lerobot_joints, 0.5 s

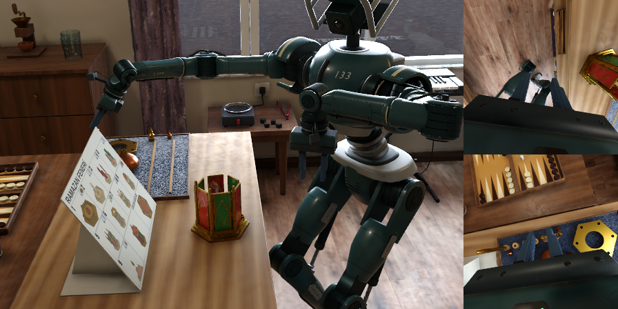R joints 82 54 -72 60 -121 70 -142, 643 -532 183, 48 -30 -82, -52 -85 1, 24. L joints 112 55 -101 129 -75 88 -71, 338 192 197, 0 0 -100, 60 -80 0, 40. Torso joints 345. Base. Camera 1232 1194 880, -49 -76 -42, -83 56 -3
{"right_j1.pos": 81.8, "right_j2.pos": 54.5, "right_j3.pos": -71.6, "right_j4.pos": 59.8, "right_j5.pos": -120.9, "right_j6.pos": 69.8, "right_j7.pos": -142.2, "right_grip.pos": 22, "left_j1.pos": 112.3, "left_j2.pos": 55.2, "left_j3.pos": -100.6, "left_j4.pos": 129.3, "left_j5.pos": -75.2, "left_j6.pos": 88.2, "left_j7.pos": -70.5, "left_grip.pos": 37, "t1.pos": 344.8, "forward.pos": 0.0, "left.pos": 0.0, "turn_left.pos": 0.0}

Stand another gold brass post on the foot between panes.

{"right_j1.pos": 80.7, "right_j2.pos": 54.5, "right_j3.pos": -71.9, "right_j4.pos": 60.3, "right_j5.pos": -121.4, "right_j6.pos": 68.6, "right_j7.pos": -141.3, "right_grip.pos": 22, "left_j1.pos": 112.3, "left_j2.pos": 55.1, "left_j3.pos": -100.6, "left_j4.pos": 129.2, "left_j5.pos": -75.2, "left_j6.pos": 88.2, "left_j7.pos": -70.6, "left_grip.pos": 37, "t1.pos": 344.8, "forward.pos": 0.0, "left.pos": 0.0, "turn_left.pos": 0.0}
